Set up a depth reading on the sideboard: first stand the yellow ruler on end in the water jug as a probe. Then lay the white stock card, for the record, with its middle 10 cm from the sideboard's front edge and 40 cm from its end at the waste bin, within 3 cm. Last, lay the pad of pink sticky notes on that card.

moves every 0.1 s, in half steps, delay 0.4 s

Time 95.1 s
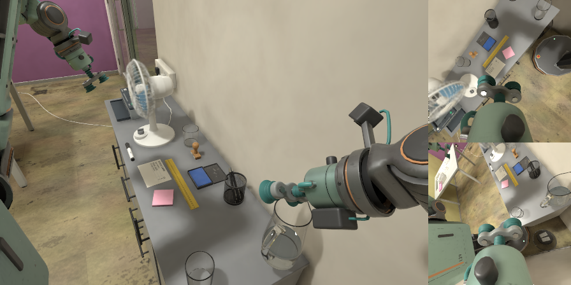C536 R526565311449570549586543528040e515499222 L416573421542591505444530423040e422490363

hold
L506506498503504501500
R500500500 L513516495505512502500
L523526492508520504500
L531536491510526505500
L537544489513532506500
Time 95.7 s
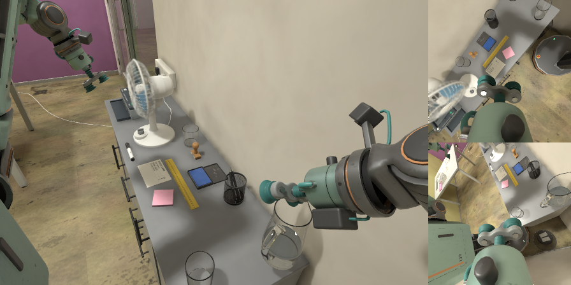C536 R526565311449570549586543528040e515499222 L416573421542591505443530424040e423490363

L538546487513534508500
L538544487513532508500
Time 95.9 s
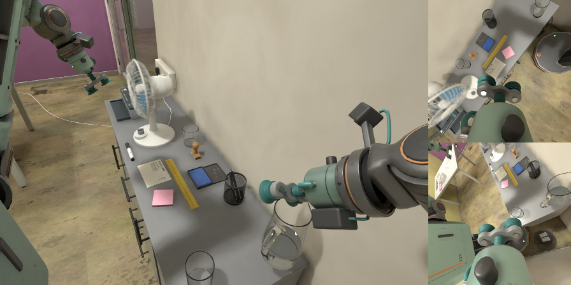C536 R526565311449570549586543528040e515499222 L419576420541591504437532429040e426491363

L537544489513532508500
L537546489513534508500e554532502
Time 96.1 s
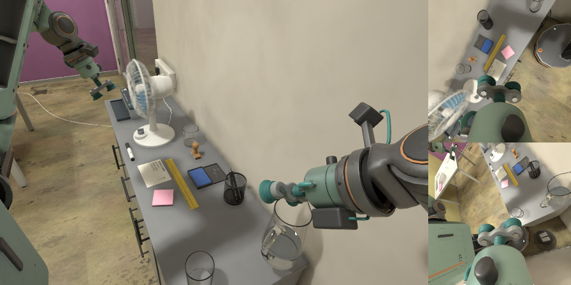C536 R526565311449570549586543528040e515499222 L424582418538592504426533442040e431494364

L538546489513534506500e553534501
L538546487513532506500e550532497
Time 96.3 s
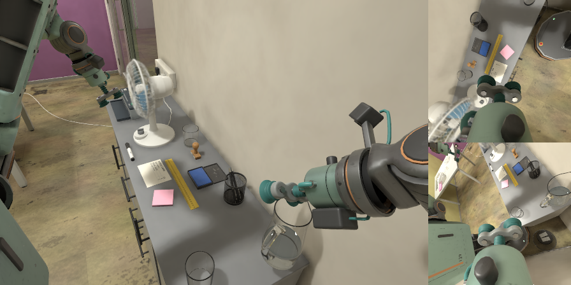C536 R526565311449570549586543528040e515499222 L428587417536593504418533453040e437496364

L538544487515532507500
L536544487515534507500
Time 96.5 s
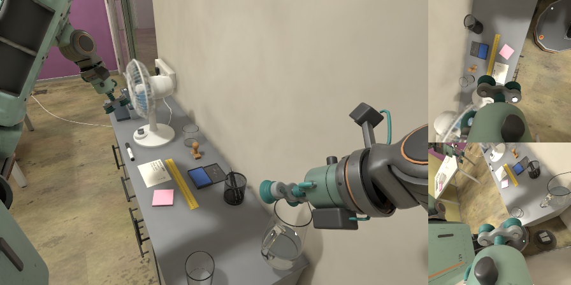C536 R526565311449570549586543528040e515499222 L431591416534594504413533462040e443500364

R499500498 L536544487513534506500
L537544489513532506500
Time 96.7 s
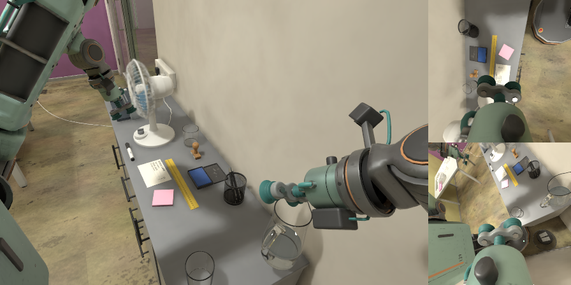C536 R526565311449570549586543528040e515500222 L435596415532595505409532475040e448503364

L537546489513532508500
L538546489513534508500
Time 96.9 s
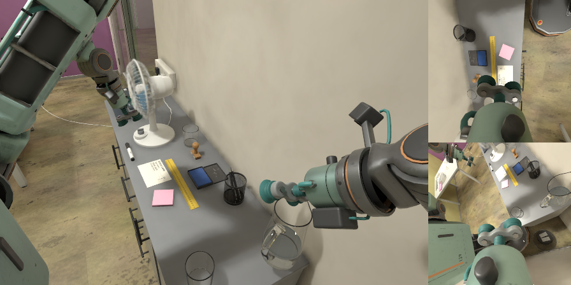C536 R526565311449570549586543528040e515499222 L440601414530595506405531489040e454507363

L538544489513534506500e545542484
L538544487513534506500
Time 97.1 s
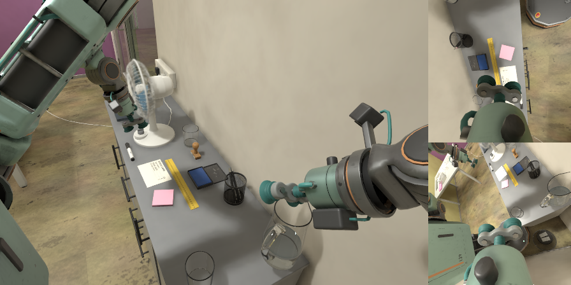C536 R526565311449570549586543528040e515499222 L445608412528596507404528506040e458510362

L536546487515532505500
L537546489515532505500
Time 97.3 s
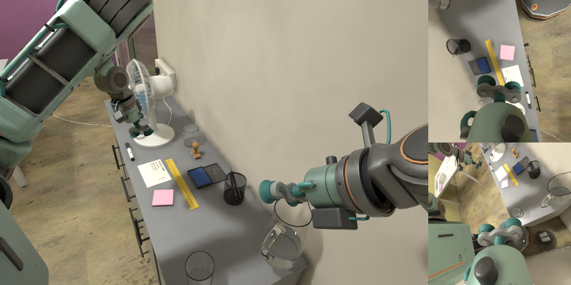C536 R526565311449570549586543528040e515499222 L449613411526596508405524520040e463514361

L537544489513534508500
L537544489513534508500
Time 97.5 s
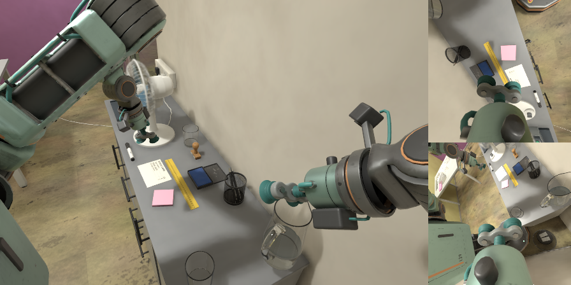C536 R526565311449570549586543528040e515499222 L452617410525596509407521530040e468519359

L538544489513532508500
L538546489513532508500
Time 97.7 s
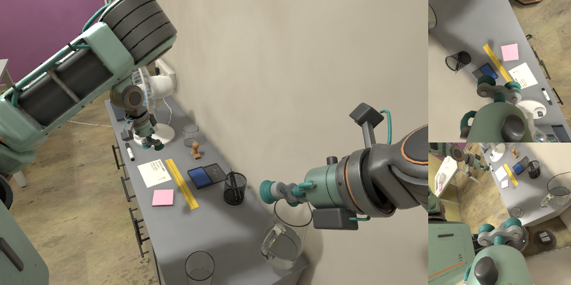C536 R526565311449570549586543528040e515499222 L457623408524596512412516545040e472524356

L538548489513534506500e516522484
L539556491512534509500e501506502
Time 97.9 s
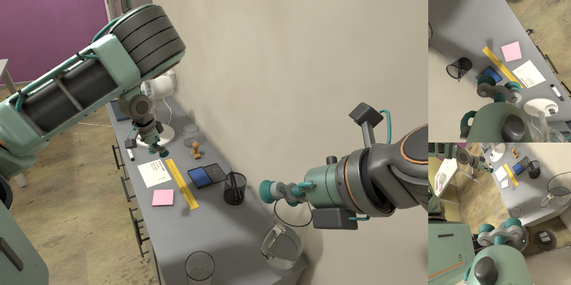C536 R526565311449570549586543528040e515499222 L462628407523596514419511557040e476528354

L540566494508534512500e498506513
L542578500501530515500e502522525
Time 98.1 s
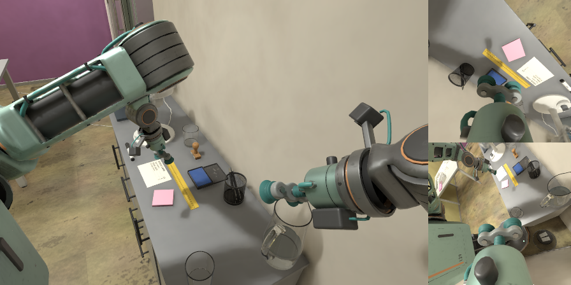C536 R526565311449570549586543528040e515499222 L465632406522596515424507565040e479533350

L542588504495526517500e512554528
L537594510490520520500e516574528
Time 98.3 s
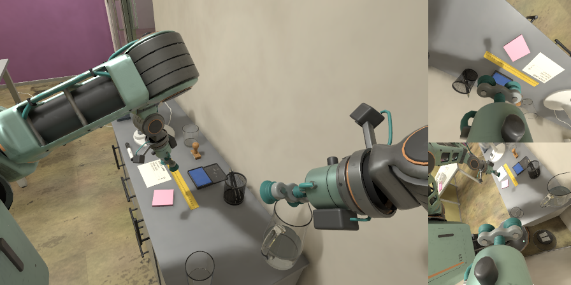C536 R526565311449570549586543528040e515499222 L471640405520596517436500576040e480534350

L532594514485514522500e511582537
L524580515485508518500
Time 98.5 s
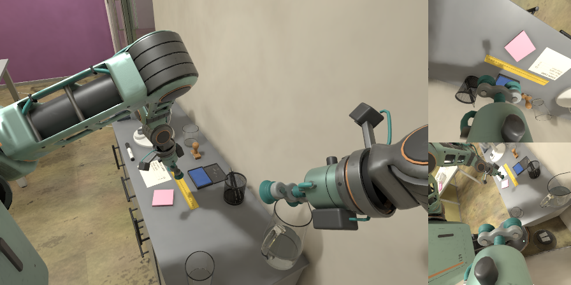C536 R526565311449570549586543528040e515499222 L474647405518597515442498582040e480536353

L515560512488502513500
L507534508493500509500
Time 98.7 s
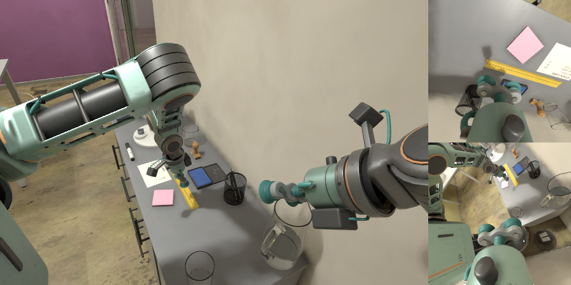C536 R526565311449570549586543528040e515499222 L478657406511599510449497586040e482544356

L503512503497500503500
L500502500
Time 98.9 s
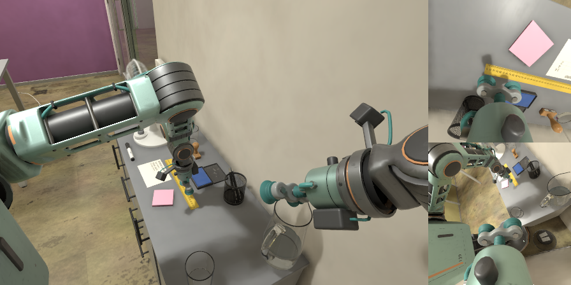C536 R527565311449570549586543528040e515499222 L482668408503600503453499588040e482553361

hold
L499500498500500500460
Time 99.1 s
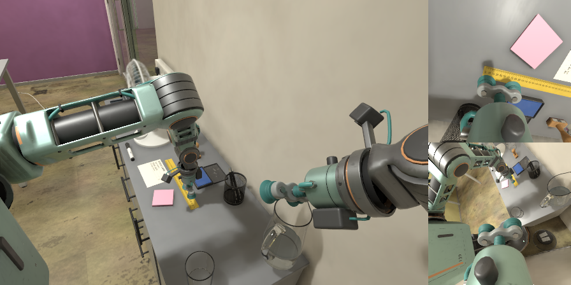C536 R526565312449570549586543528040e515499222 L483671409500600500453500588040e482557363

L500508500
L503524501
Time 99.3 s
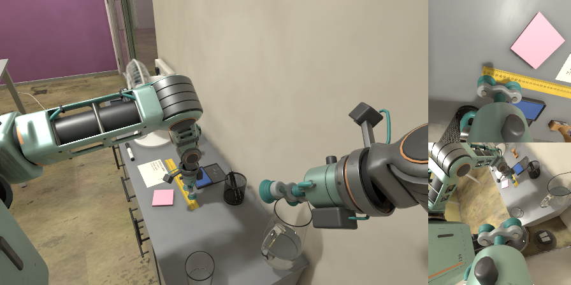C536 R526565311449570549586543528040e515499222 L483671409500600500453500588040e481557364

L503538503
L503546503
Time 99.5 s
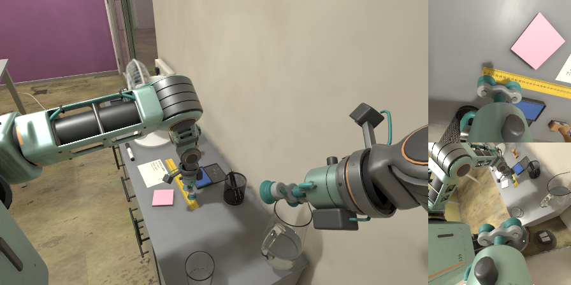C536 R526565311449570549586543528040e515499222 L483671409500600500453500588040e481557364

L501544502
L501534502
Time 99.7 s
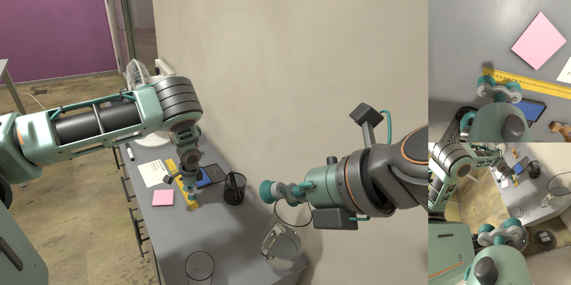C536 R526565311449570549586543528040e515499222 L483674409500600500453500588000e481559364

L500520500
hold
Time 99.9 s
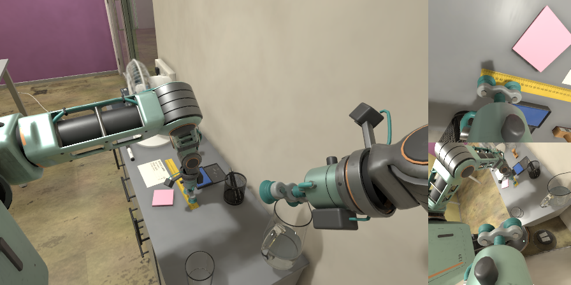C536 R526565311449570549586543528040e515499222 L483679409500600500453500588000e481563366

L500492500
L502470499
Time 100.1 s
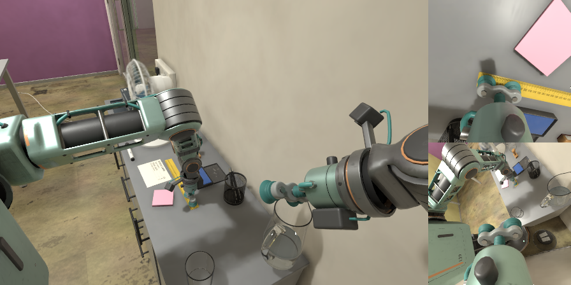C536 R526565311449570549586543528040e515499222 L483683409500600500453500588000e481567367

L509444497496496495500
L516424490492492488500
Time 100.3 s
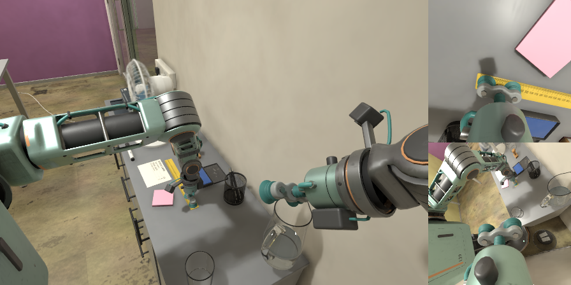C536 R526565311449570549586543528040e516499222 L483683409500600500453500588000e481567367

L517424488490490484500e490436501
L515440488491490486500
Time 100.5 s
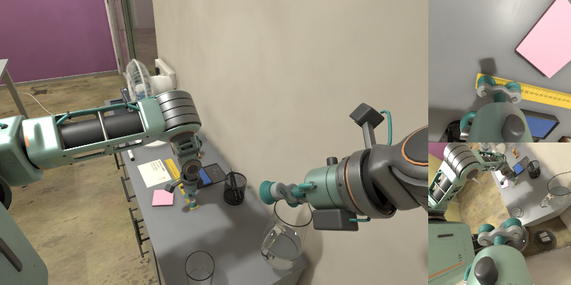C536 R527565311449570549586543528040e515499222 L484680409500600500453500588000e481565366

L511466494495494491500
L506488500
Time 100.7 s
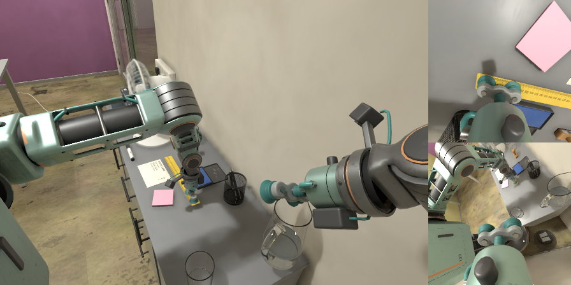C536 R527565311448570549586543528040e516499222 L485672408504600497450504587000e480557366

hold
L500500500
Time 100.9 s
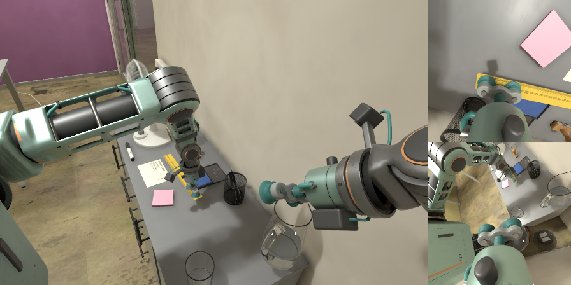C536 R526565311449570549586543528040e515500222 L487664407511599494447511584000e479552366

hold
L505488496499498498500
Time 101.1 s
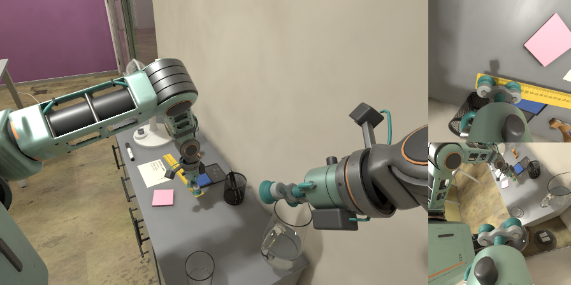C536 R526565311449570549586543528040e515499222 L487664407512599494447511584000e479550367

L514470493495494493500
L523446486492492488500
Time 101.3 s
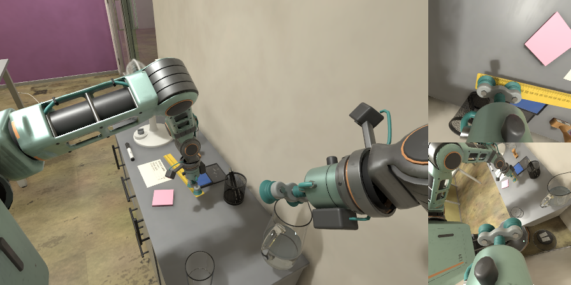C536 R526565311449570549586543528040e515499222 L488664407512599494447512584000e479550367

L529424481490488482500
L537412479487486481500
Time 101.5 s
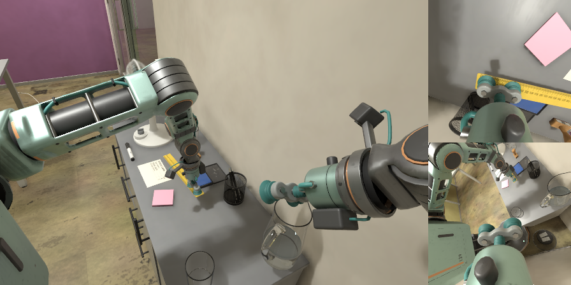C536 R526565311449570549586543528040e515499222 L488662406513599493446513583000e478549366

L539408478486486479500
L538408476486484477500
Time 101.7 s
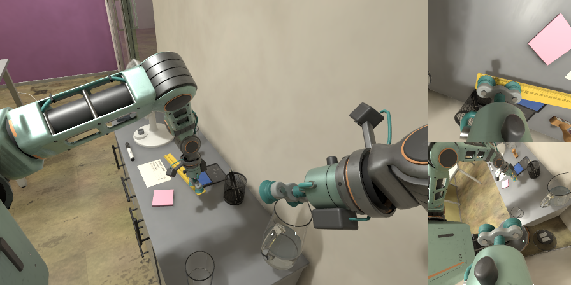C536 R527565311448570549586543528040e515499222 L490657405517598491444517581000e477544366

L541408477486484477500e469436490
L543410477486486479500
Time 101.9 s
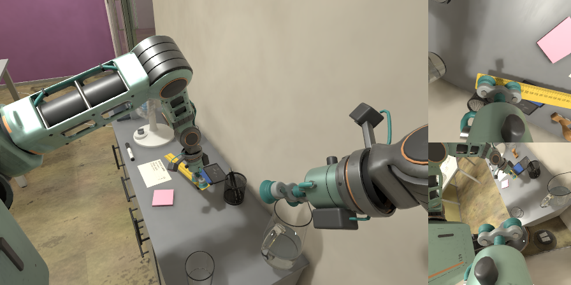C536 R526565311449570549586543528040e516500222 L495645402527596487441527576000e474536366

L544410474486486479500
L546412473486484477500
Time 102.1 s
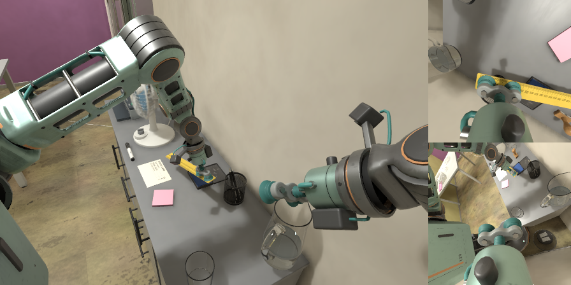C536 R526565311449570549586543528040e516500222 L498637400534593485440533572000e470528366

L548414473488484477500
L549416470488484477500
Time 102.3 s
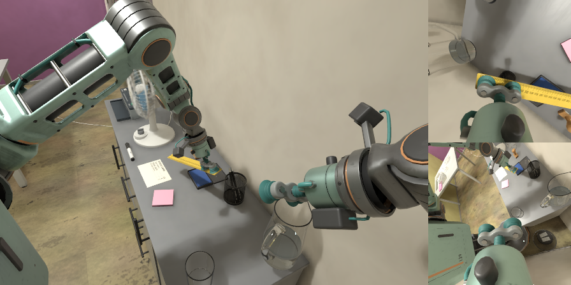C536 R526565311449570549586543528040e516499222 L503627397542589483439542567000e467522364

L553416469485484476500
L556418468485484476500
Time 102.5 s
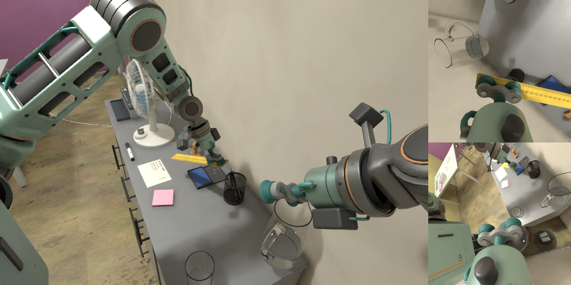C536 R526565311448570549586543528040e516499222 L509615394552583481439552559000e463515363

L558422467485482476500e482470472
L560424464485482476500
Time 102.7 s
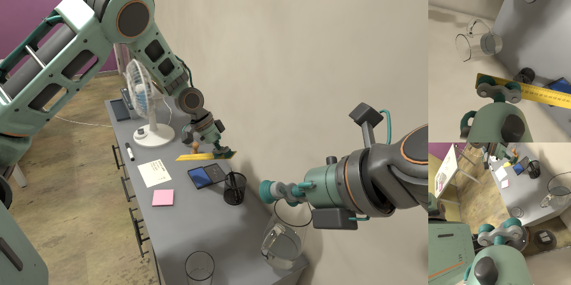C536 R526565311449570549586543528040e516499222 L513608391558579480440558554000e459510360

L563426461487484475500
L565430461487482475500
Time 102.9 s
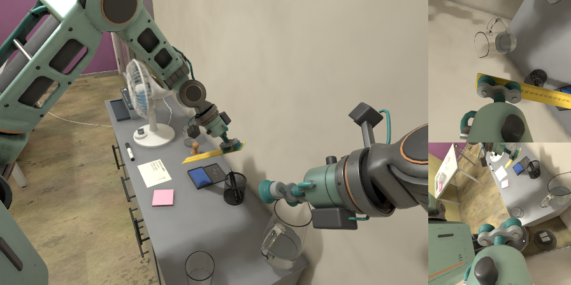C536 R526565311449570549586543528040e516499222 L521597387569570480443569545000e456506359

L566432460485482476500
L568434459485482476500
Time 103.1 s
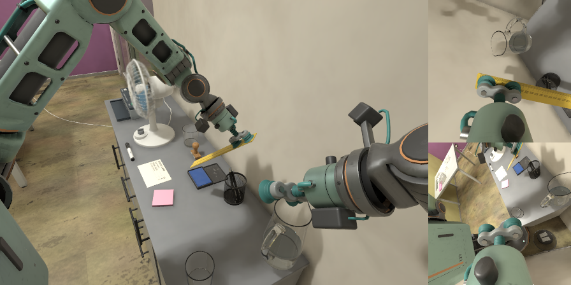C536 R526565311449570549586543528040e515499222 L526590384574564481446574539000e455503355

L572438458487482475500
L574440457487482475500
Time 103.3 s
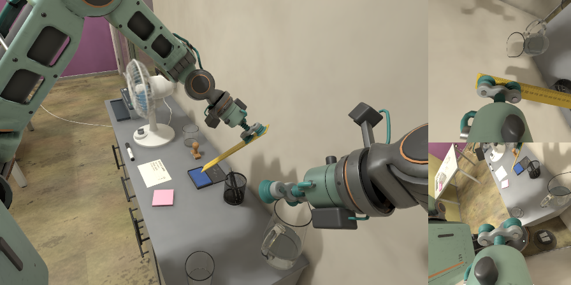C536 R526565311449570549586543528040e515499222 L533583379581556483451581532000e453501352

L575444455485482476500
L575448455485482476500
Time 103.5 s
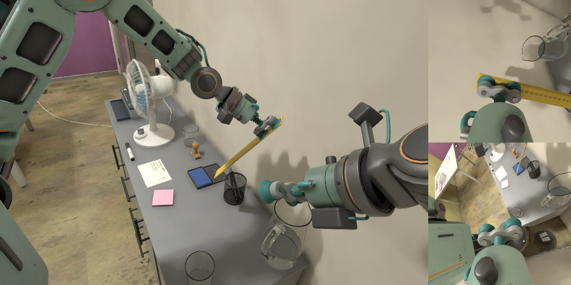C536 R526565311449570549586543528040e515499222 L540575375587547485457587523000e453499348

L573452455487482475500e509502476
L565460461488486479500e507504485
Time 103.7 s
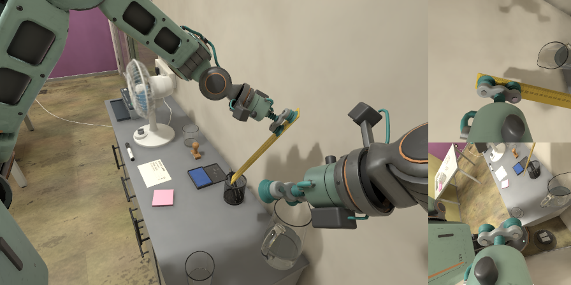C536 R526565311449570549586543528040e515499222 L548568370592538489464592516000e454499344

L548470473492488484500e506504494
L529482486495492491500e503502501
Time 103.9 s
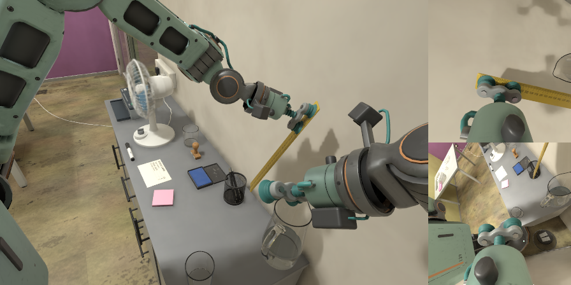C536 R526565311449570549586543528040e515499222 L558561364596527494474596507000e455499340

L511494494
hold
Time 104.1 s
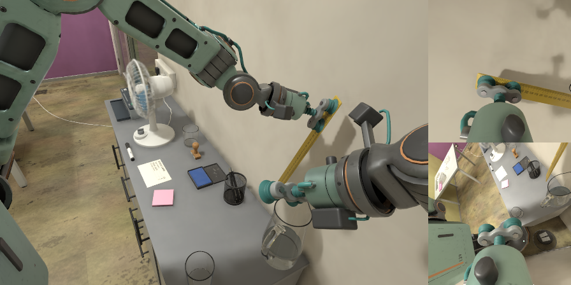C536 R526565311449570549586543528040e515499222 L565557360598519498481598501000e456499338

hold
L502500499
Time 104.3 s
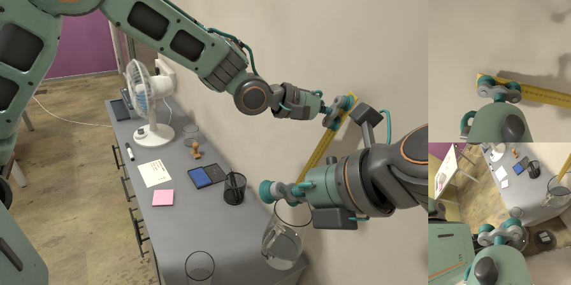C536 R526565311449570549586543528040e515499222 L567556359599517500483599500000e457500338

hold
hold
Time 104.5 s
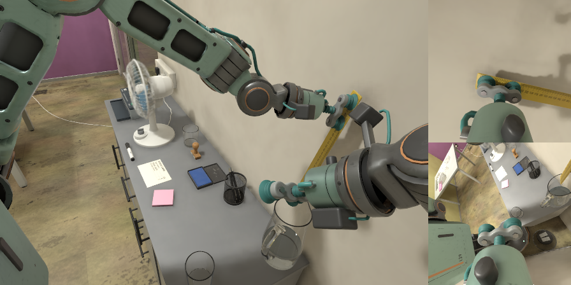C536 R526565311449570549586543528040e515499222 L567555359599517500483599499000e457500338

L504502499
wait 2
L502504499
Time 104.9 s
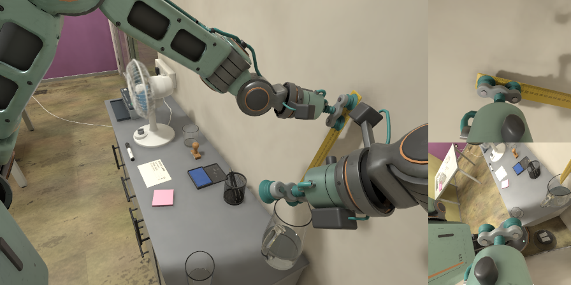C536 R526565311449570549586543528040e515499222 L567555359599517500483599499000e457500338

L502522499
L504544499
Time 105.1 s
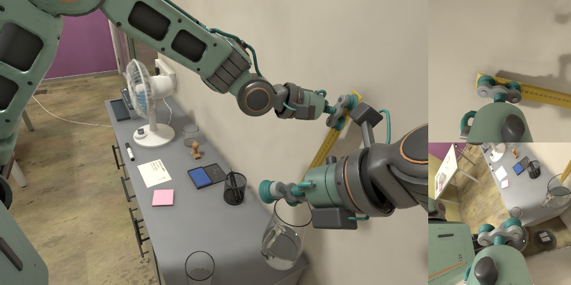C536 R526565311449570549586543528040e515499222 L567556359599517500483599499000e457500338

L504570499
L506590500
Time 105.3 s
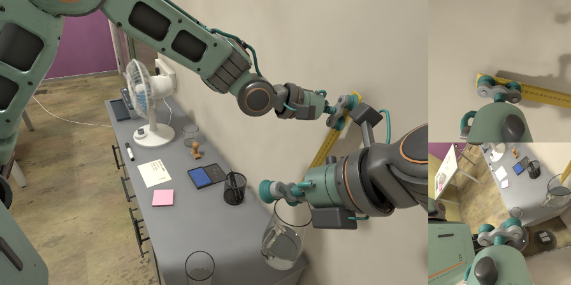C536 R526565311449570549586543528040e515499222 L567556359599517500483599499000e457500338

L506598500501500502500
L504598499
